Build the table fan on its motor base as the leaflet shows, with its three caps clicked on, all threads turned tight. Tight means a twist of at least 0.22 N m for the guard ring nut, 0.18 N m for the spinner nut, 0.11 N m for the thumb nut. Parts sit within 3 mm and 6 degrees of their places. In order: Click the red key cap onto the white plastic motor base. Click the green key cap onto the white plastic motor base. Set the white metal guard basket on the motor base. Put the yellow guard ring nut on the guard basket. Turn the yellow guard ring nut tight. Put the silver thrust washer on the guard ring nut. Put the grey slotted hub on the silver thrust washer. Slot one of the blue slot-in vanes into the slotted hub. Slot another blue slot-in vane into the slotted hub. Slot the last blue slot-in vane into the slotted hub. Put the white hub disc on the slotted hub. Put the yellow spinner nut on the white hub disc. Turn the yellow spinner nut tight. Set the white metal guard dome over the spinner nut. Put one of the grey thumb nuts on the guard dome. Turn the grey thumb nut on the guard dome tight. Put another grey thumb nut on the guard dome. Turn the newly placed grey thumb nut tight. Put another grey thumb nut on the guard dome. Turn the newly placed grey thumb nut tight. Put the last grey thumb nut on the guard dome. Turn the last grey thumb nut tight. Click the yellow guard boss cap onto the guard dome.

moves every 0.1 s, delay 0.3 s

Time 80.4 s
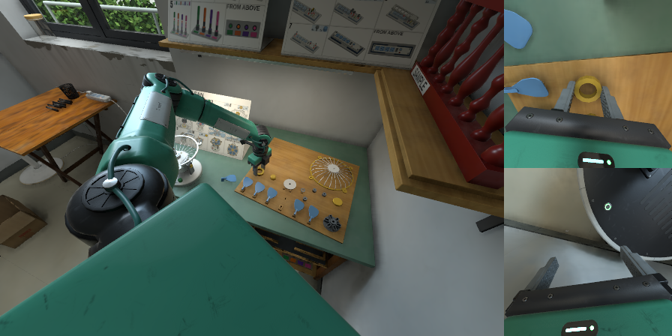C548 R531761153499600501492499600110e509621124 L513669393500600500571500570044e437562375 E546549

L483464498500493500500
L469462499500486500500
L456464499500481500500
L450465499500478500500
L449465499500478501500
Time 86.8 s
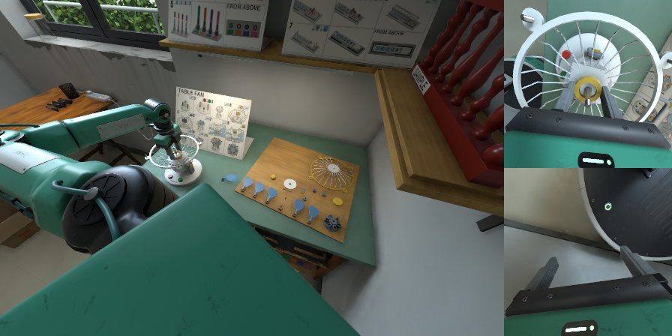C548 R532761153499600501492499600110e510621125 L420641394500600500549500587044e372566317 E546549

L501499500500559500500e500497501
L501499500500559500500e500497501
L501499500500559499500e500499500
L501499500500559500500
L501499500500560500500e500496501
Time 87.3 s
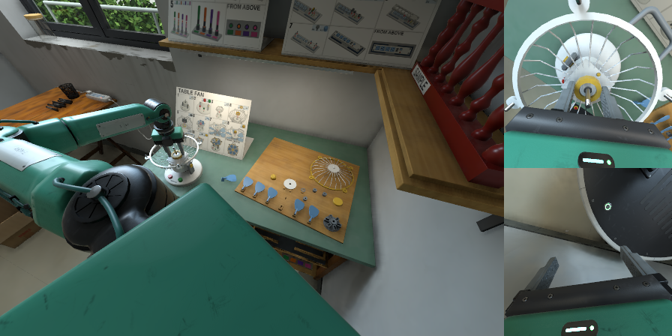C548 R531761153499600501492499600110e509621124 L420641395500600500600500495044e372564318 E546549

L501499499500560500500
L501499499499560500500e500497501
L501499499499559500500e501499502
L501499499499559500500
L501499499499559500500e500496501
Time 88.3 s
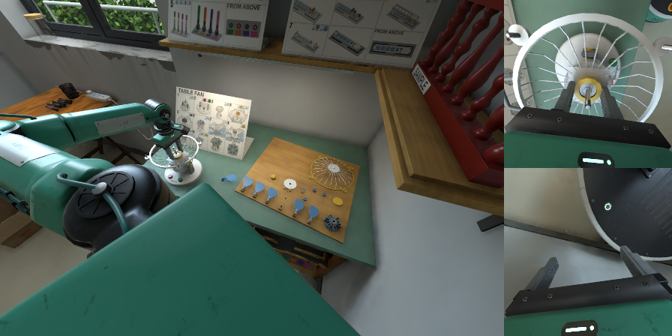C548 R532761153499600501492499600110e510621124 L420641394500600500436500423044e372561318 E546549

L500499500499559500500
L500499500500555500500e501498502
L500499500500534500500
L501498500500512500500
hold
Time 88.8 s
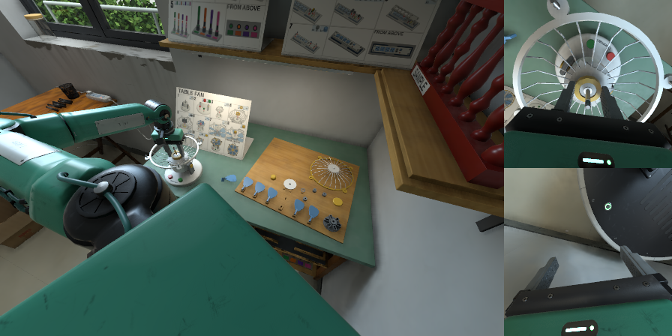C548 R531761153499600501492499600110e510621125 L420642394500600500403500523044e372559319 E546549

hold
L501498500500500500511
hold
L501499499
hold
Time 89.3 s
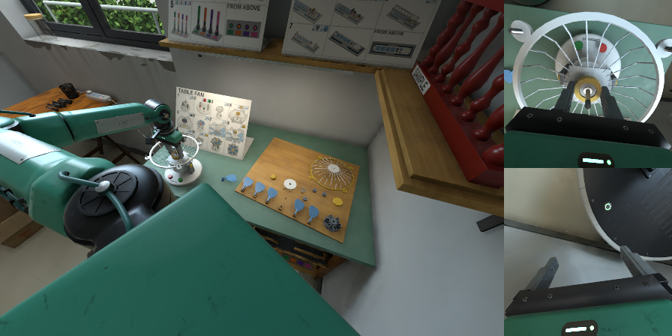C548 R532761153499600501492499600110e510621124 L420641394500600500409500542046e372559319 E546549

L500500499500496500500
L501499499500476500500e500501500
L501499500500454501500e500503500
L502499500500444501500
L502499500500442500500e501503501
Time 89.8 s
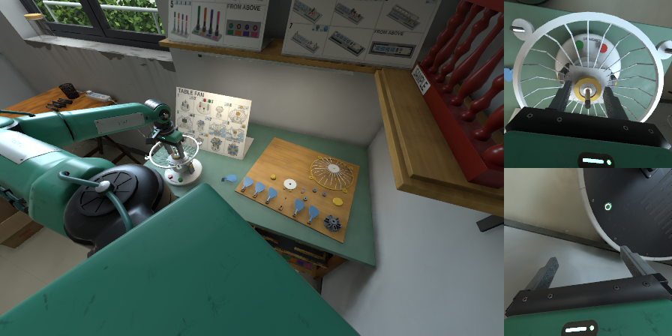C548 R532761153499600501492499600110e510621124 L420641394500600500404500528055e372559319 E546549

L501499500500441500500
L501499500501442500500e500505499
L501500499500442500500
L501499500500442500500e500505499
L501499500500441501500
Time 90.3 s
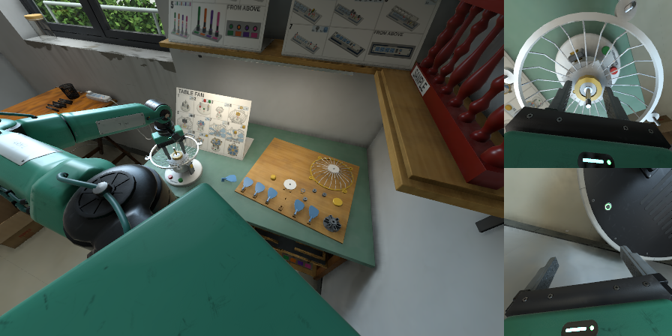C548 R531761153499600501492499600110e510621125 L420642394500600500430500429055e372561319 E546549

L501499500500442501500e500502500
L501499500500442500500e500506499
L501499500501442500500
L501499500501442500500e500504499
L501499500500442500500
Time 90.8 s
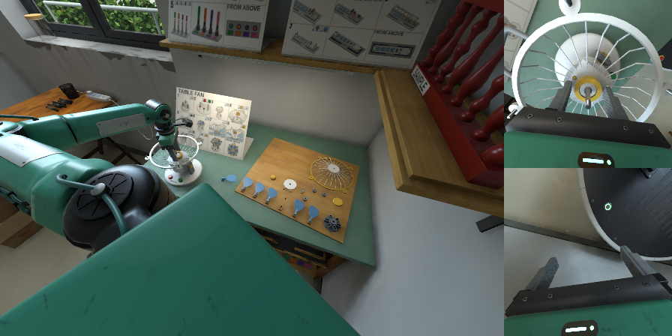C548 R531761153499600501492499600110e510621125 L420641394500600499531499405055e372563318 E546549

L500499500500441500500e501504501
L500499500500441501500
L501499499500442500500e500504499
L501499499500442500500e500507498
L500499499500442500500
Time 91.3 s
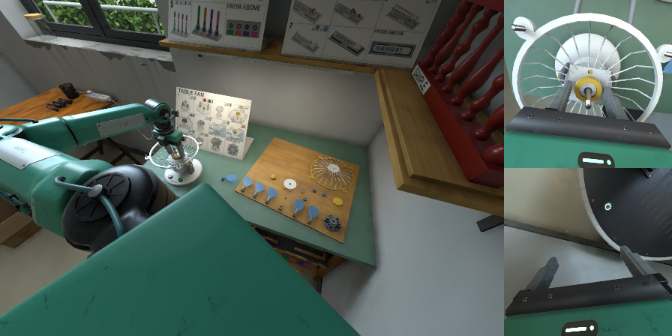C548 R532761153499600501492499600110e510621124 L420641395500600500599500484055e372564318 E546549

L500499500500441501500e500504499
L500500499500441501500
L501500499500442500500e500505499
L501499499500442500500
L501499499500442500500e501506500
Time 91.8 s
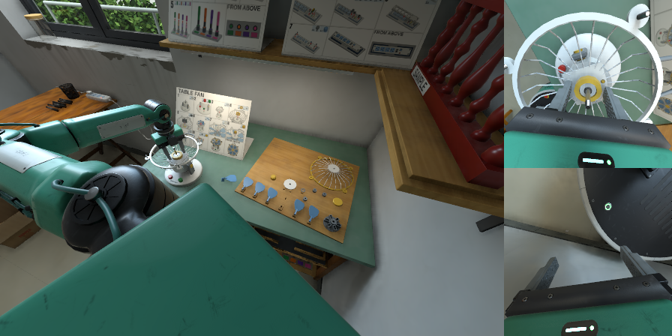C548 R532761153499600501492499600110e510621125 L420642394500600500559500580055e372566317 E546549

L501499499500441500500
L501499499500445500500e500506498
L501499499500462500500
L501499500500481500460
L501499500500493500460
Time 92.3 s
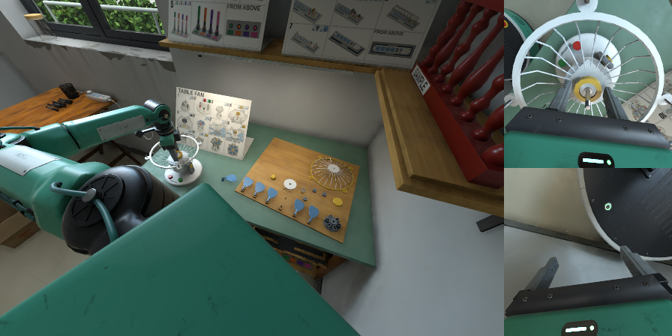C548 R532761153499600501492499600110e510621125 L420641394500600500458500591055e372569316 E546549

L501499500500498500460
L501499500500500500490
L501499500500504500490
L501499500500525500490e500500500
L501499500500547500500
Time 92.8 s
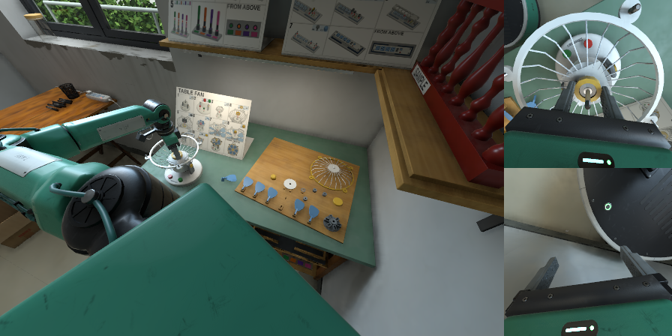C548 R532761153499600501492499600110e510621124 L420641394500600500442500582045e372569316 E546549

L501499500500556500500e500497501
L501499500500558500500
L501499500500559500500e500497501
L501499500500558500500
L501499500500558500500e500497501
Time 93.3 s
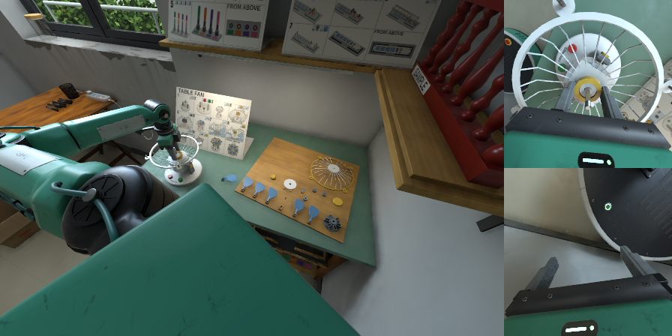C548 R532761153499600501492499600110e510621124 L420641394500600500518500598045e372567317 E546549

L501499500500559500500
L502499500500558500500e500497501
L502499500500559500500
L501499499500558499500e500496501
L501499499500558499500e500499500
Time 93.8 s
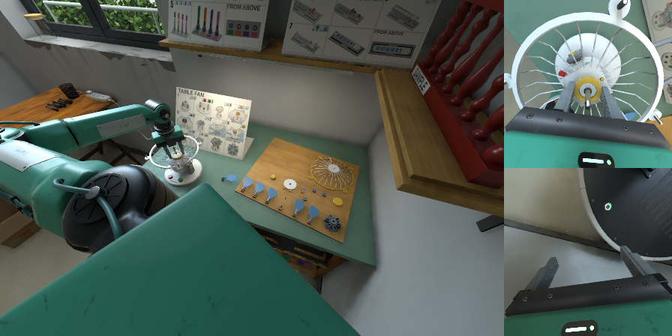C548 R531761153499600501492499600110e510621125 L420642395500600500596500529045e372565318 E546549

L501499499500559500500
L501499499500559499500e500498500
L501499499500558499500
L501499499500558500500e500496501
L501499499499559500500e500498501
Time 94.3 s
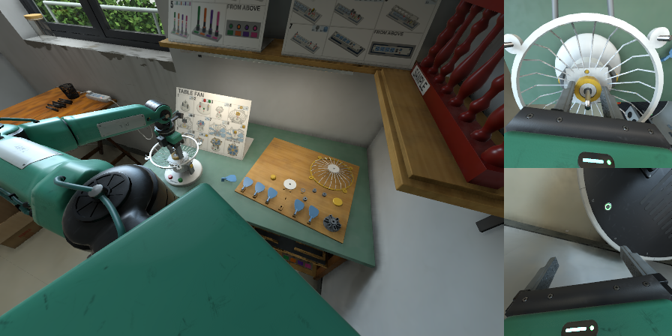C548 R531761153499600501492499600110e510621125 L420642394500600500570500428045e372563318 E546549

L501499499499558500500
L500499499500558500500e500498500
L500499499500559500500
L500499500500559500500e501499502
L500499500500559500500
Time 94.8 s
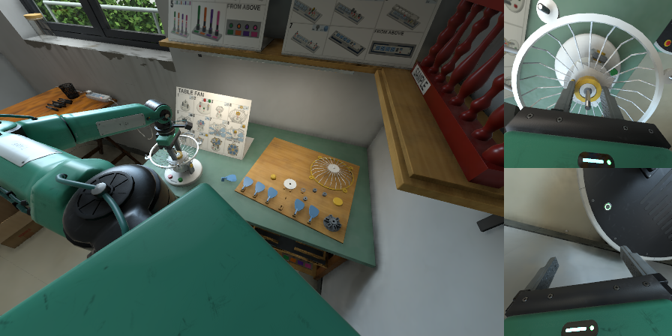C548 R531761153499600501492499600110e509621124 L420642394500600500469500405045e372561318 E546549

L500499500500558500500e501498502
L500499500500559500500
L500499500500558500500e500499500
L500499500500555500500
L500499500500534500500
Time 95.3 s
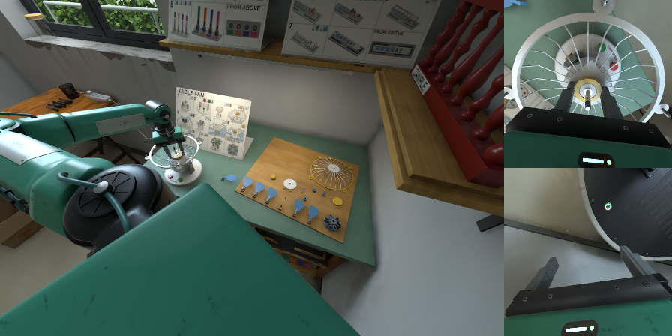C548 R531761153499600501492499600110e510621125 L420642394500600500401500485045e372560319 E546549

L501499500500512500500
L501499500500502500500
hold
L501499500500500500511
hold
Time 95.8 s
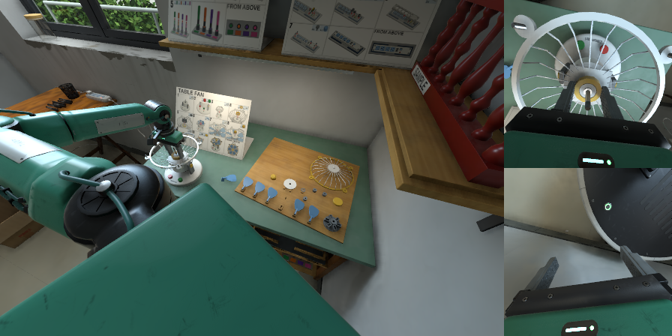C548 R531761153499600501492499600110e509621125 L420642394500600500407500536045e372559319 E546549

hold
hold
L501499500500496500500
L501499500500476500500e500505499
L501499499500454500500
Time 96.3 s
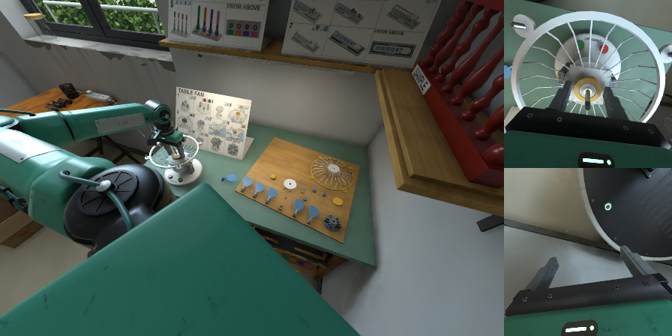C548 R532761153499600501492499600110e510621124 L420642394500600500407500536056e372559319 E546549

L501499499500444500500e500502500
L502499499500441501500e500503500
L502499500500442501500
L501499500500442500500e501503501
L501500500500442500500
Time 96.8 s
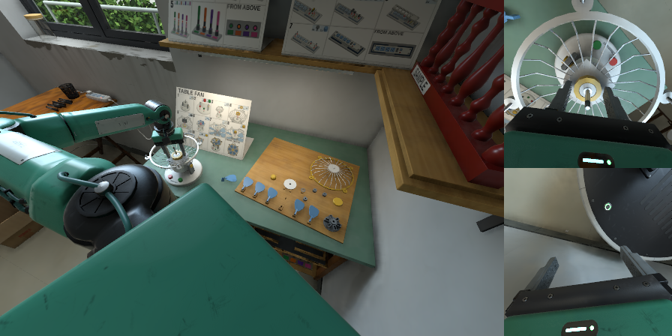C548 R532761153499600501492499600110e509621124 L420642394500600500409500459056e372560319 E546549

L501499500500441500500e500505499
L501499500500441500500
L501499500501442500500e500505499
L501499500500442501500
L501499500500442500500e500505499
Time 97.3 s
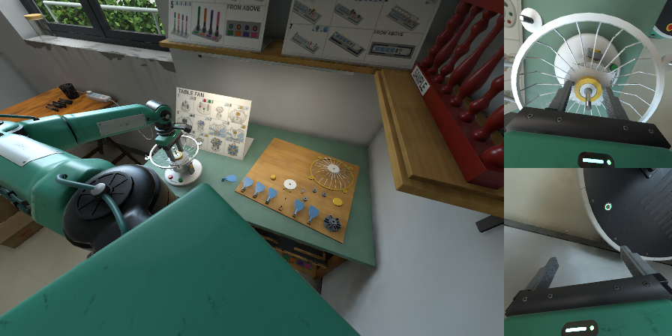C548 R531761153499600501492499600110e510621125 L420642394500600499495499400056e372562319 E546549

L501499500500442500500
L500499500500442500500e500504499
L500499500500442501500
L501499500500442501500e500505499
L501499499500442500500
